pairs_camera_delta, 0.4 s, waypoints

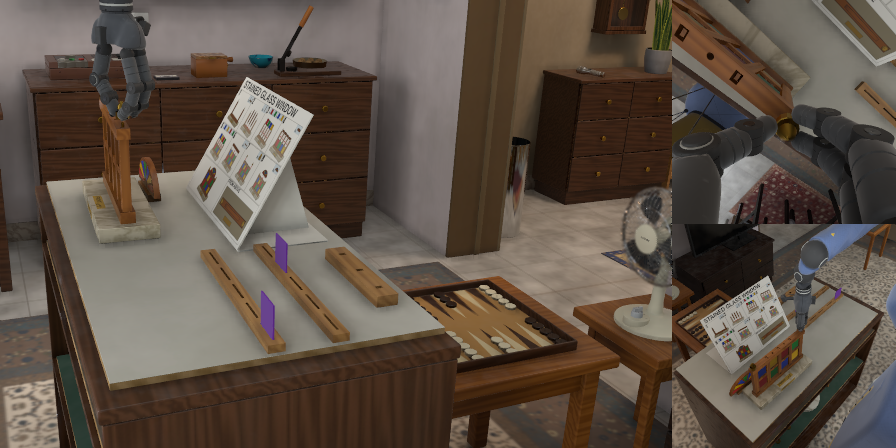R -409 -224 1567, -4 94 34, 85 21 -48, 14, tips 0 -18 176, 15 17 177, -15 19 178. Base. Camera 610, 4 -94 -34

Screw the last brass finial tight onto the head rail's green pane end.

position x=-1 y=+4 z=+5 rotation rx=-0.1 ry=+0.8 rz=-0.1 grip=-14 thumb thumb_x=+0 thumb_y=+10 thumb_z=-4 index index_x=+0 index_y=-6 index_z=-2 middle middle_x=+0 middle_y=-9 middle_z=-3 | base forward=+0 left=+1 turn_left=+0.0
